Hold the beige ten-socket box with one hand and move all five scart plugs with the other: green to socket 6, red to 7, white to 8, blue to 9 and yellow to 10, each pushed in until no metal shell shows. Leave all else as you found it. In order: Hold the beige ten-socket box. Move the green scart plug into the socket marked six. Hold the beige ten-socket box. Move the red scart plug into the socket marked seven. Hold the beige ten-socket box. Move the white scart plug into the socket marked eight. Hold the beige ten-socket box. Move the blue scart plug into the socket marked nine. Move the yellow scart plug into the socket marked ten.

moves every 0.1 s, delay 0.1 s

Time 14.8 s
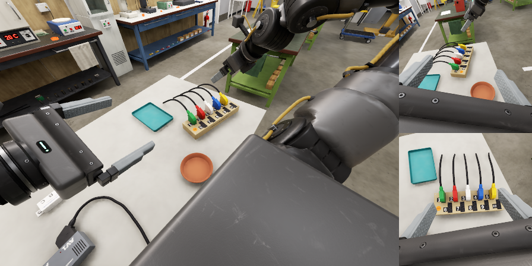C549 R525564377462573556568481571110e609500323 L470546293552529580571537440110e374515218 E453550

hold
B500500498
B500500493
B500500485
B500500477
R502500500 B500500469
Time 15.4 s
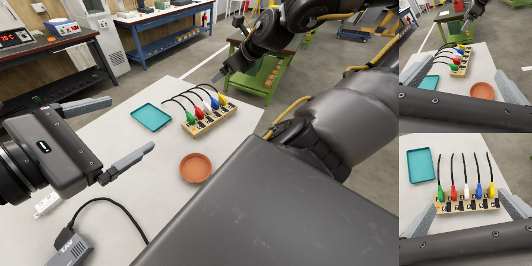C549 R525564377462573556568481571110e610500323 L470546293552529580571537440110e374515218 E453550

B500500462
L501500500 B500500455
B500500448
B500500442
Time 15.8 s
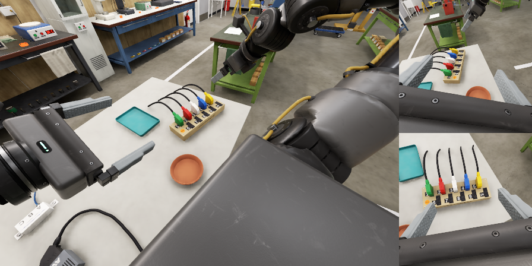C549 R525564377462573556568481571110e610500323 L470546293552529580571537440110e374516218 E453550

R501500500 B500500437
B500500432
B500500427
L501500500 B500500423
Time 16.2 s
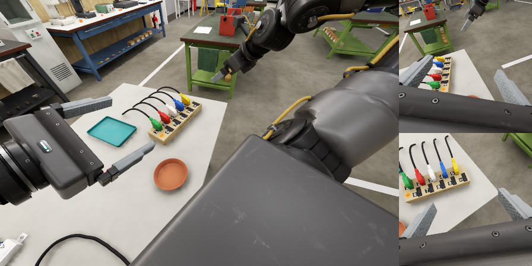C549 R525564377462573556568481571110e610500323 L470546293552529580571537440110e374515218 E453550

R501500499 B500500419
B500500417
B500500415
R500499500 B500500413
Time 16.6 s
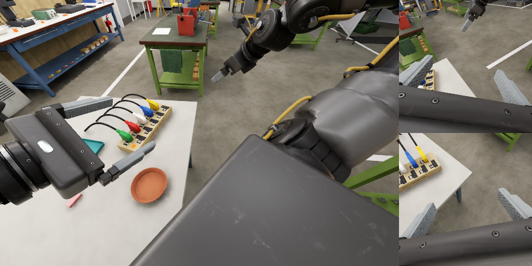C549 R525564377462573556568481571110e610500322 L470546293552529580571537440110e374515218 E453550

B500500412
B500500413
B500500413
B500500414
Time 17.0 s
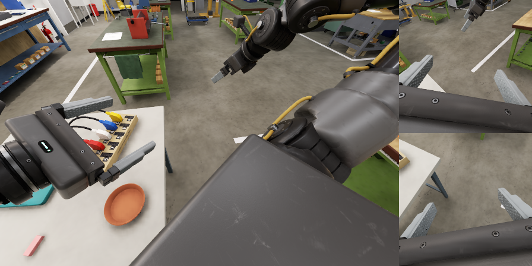C549 R525564377462573556568481571110e610500322 L470546293552529580571537440110e374515218 E453550

B500500417
B500500420
B500500424
B500500427
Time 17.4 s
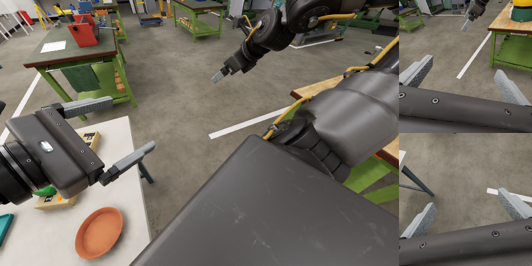C549 R525564377462573556568481571110e610500322 L470546293552529580571537440110e374515218 E453550

B500500431
B500500436
B500500443
B500500449
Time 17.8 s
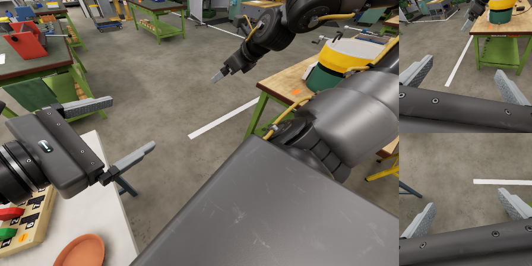C549 R525564377462573556568481571110e610500322 L470546293552529580571537440110e374515218 E453550

B500500456
R498500499 B500500463
L499499499 B500500470
B500500477
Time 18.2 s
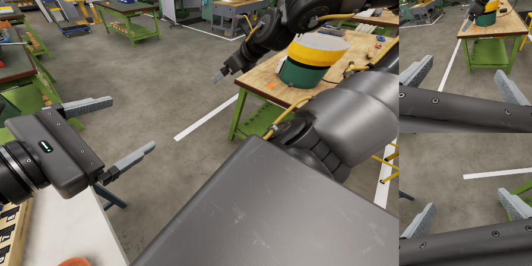C549 R525564377462573556568481571110e610500322 L470546293552529580571537440110e374515218 E453550

B500500484
R499499500 L499500499
B505500498
B517500501
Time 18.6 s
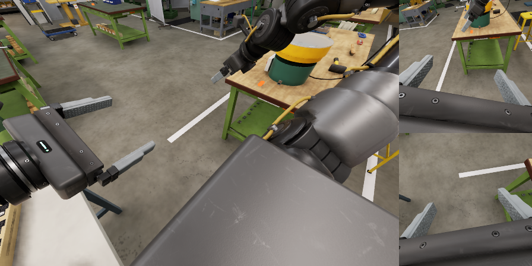C549 R525564377462573556568481571110e610500323 L470546293552529580571537440110e374515218 E453550

B533500501
L496502504 B546500501
B555500500
B559500500
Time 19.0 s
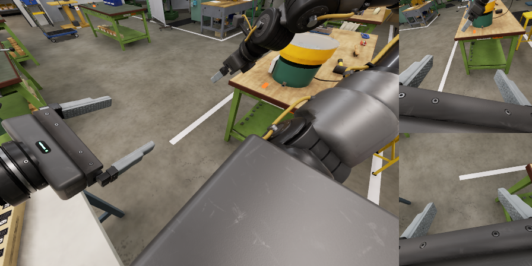C549 R525563377461573557568481571110e609500324 L470546293552529580571537441110e373515219 E453550

B559500500
B554500501
B545500501
B531500500
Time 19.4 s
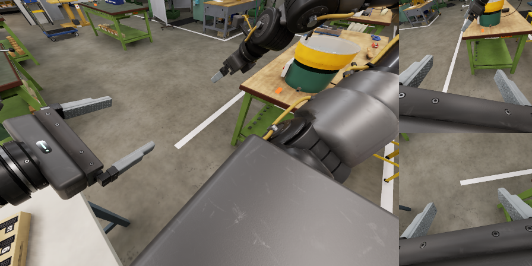C549 R525564377462573556568481571110e610500323 L470546293552529580571537440110e374516218 E453550

B515500500
B505500506
B504500519
R500499498 Le501495498 B508500535
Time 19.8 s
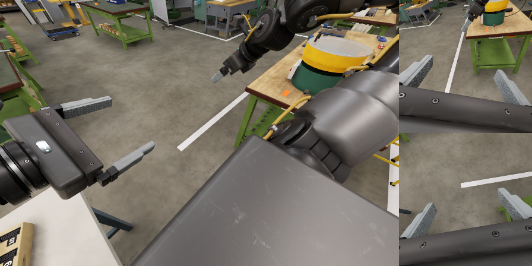C549 R525564377462573556568481571110e610500322 L470546293552529580571536440110e374516217 E453550

L495501502e503489495 B513501549
R493502503 Le504487494 B516501561
B518501569
L500499497e504491496 B518501573
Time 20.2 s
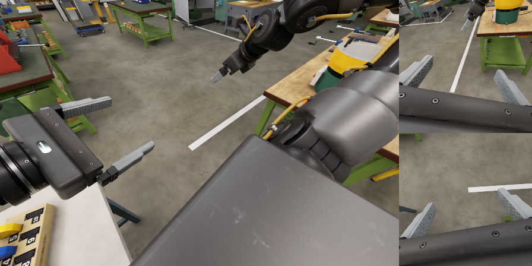C549 R524564377462573556568481571110e609500323 L470546293552529580571537440110e375512216 E453550

R501498498 Le503491496 B518501574
B518501571
B517501565
B514501554
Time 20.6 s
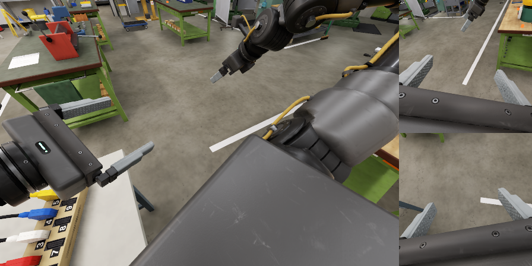C549 R524564377462573556568481571110e609499324 L470546293552529580571537440110e375510215 E453550

Le499506503 B511501541
R503499498 L503499498e498510505 B507500526
R503499498 Le497511505
R504500499 L503500501e496517508
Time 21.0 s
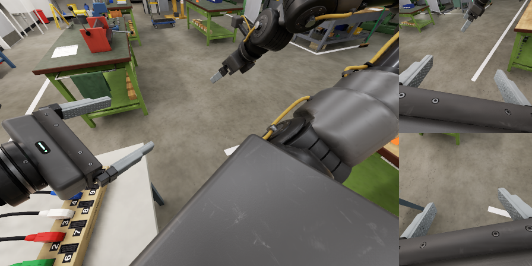C549 R524564377462573556568481571110e609499323 L470546293552529580571537440110e375512216 E453550

hold
R501500500
hold
L499500499
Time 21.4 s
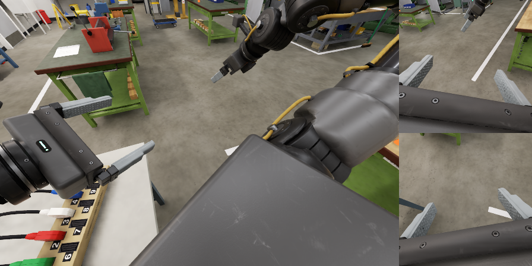C549 R525564377462573556568481571110e609500323 L470546293552529580571537440110e373515218 E453550

hold
hold
hold
hold
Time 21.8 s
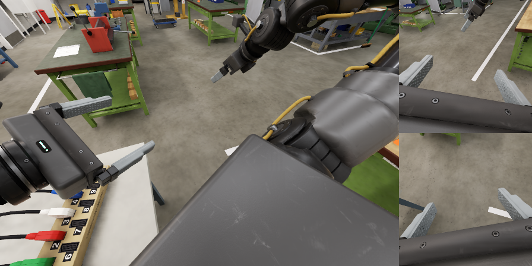C549 R525564377462573556568481571110e609500323 L470546293552529580571537440110e374515218 E453550

hold
E509500
E531501
E563502
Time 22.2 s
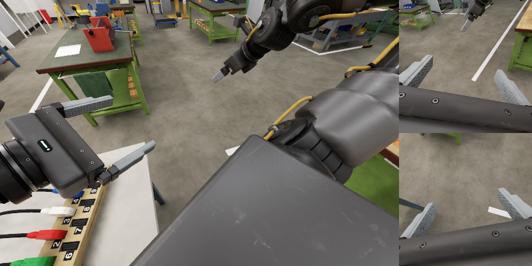C549 R527564377463573557569481570110e611500321 L471546293554529579570537439110e374515220 E454550

E596503
E624504
E642504
E647504
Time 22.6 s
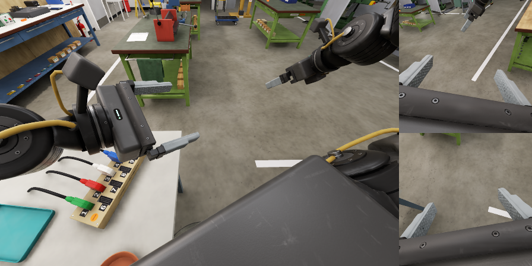C550 R584563355488573567591481538110e639499272 L500546300580529552541537417110e381515271 E477550

E640504
E620504
E589503
E553502
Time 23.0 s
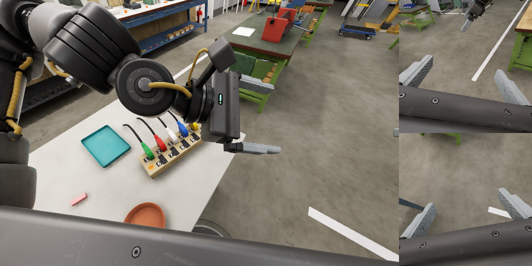C551 R641563291526573563597481482110e642499191 L540545290596529501489537408110e425515330 E510551

hold
hold
hold
hold
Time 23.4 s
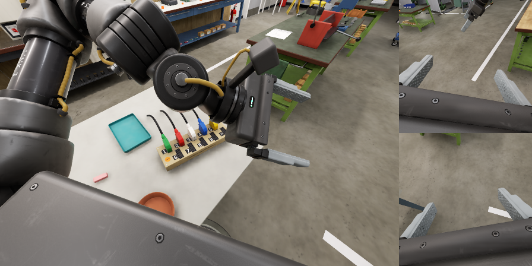C551 R648563273534573559593481470110e636499173 L548545285595529488477537410110e439514339 E517552

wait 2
R494512513504495502492 L493508508501502503493
R489525527509489504484 L486517517501504506485
R486533536512486505500 L482522523501506508500
R486533537512485504480 L483523524501506508488
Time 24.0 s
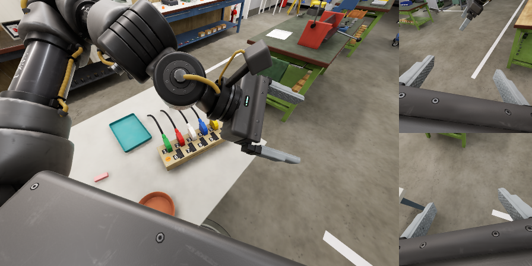C551 R646567277528571565596485475106e642506174 L546548288594533486474537411099e435518341 E517552

R484532535512486504500 L482522523502506508500
R482531533512485505491 L481522522502506508493
R478528533512486505500 L481522521501506508500
R475526533512486505492 L481523522501506508492
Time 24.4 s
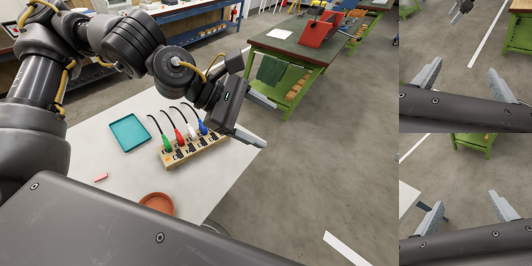C551 R640580291510560579600494493077e652529177 L538557297588543479463535414080e422527341 E517552

R469524533511486504500 L482522523501505508500e480506496
R464522533510485504489 L482522523502505508492
R457520532505486502500 L481522522502506508500
R452518531500487501491 L480522522502506508492
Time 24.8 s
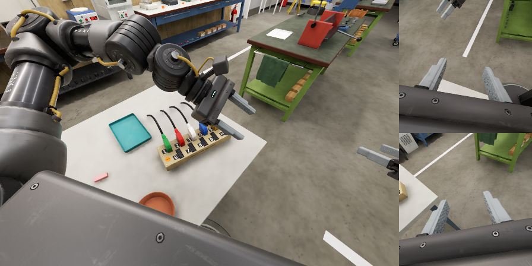C551 R628590304490548587599499512058e657543186 L531566306581552474453532418064e414530340 E517552

R448516530497488499500 L479522522501506508500
R446513529496489499491 L478522521501506509491
R444510527496489499500 L477522519502506509500
R443508524497490499492 L477522518502506509493
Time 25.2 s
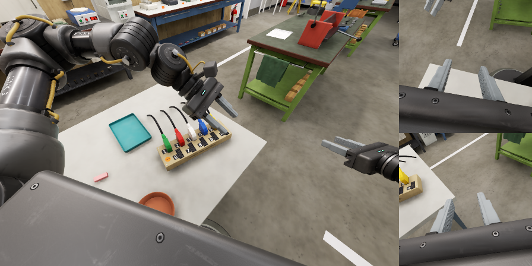C551 R609596316476550583596499528040e660563205 L523574314573561468443528423047e409533338 E517552

R442508522497490498500 L476522516502506509500
R441508520496490498491e485520567 L475521515502506509500
R440508518496490499500e481514566 L474520513502506508500
R441508515496490499495 L475519512501505507497
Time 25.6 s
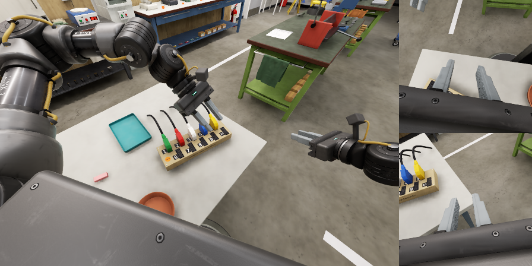C551 R586600325465554577591499541023e655575231 L514583321562570464434522429040e407533338 E517552

R442508511497492499500 L475518510501504506500
R445508509497495498497 L475518509501504506500e493497497
R448509506497499498500 L474518507501504506500e494495496
R449508504497500498497 L474517506502504506496e493498497
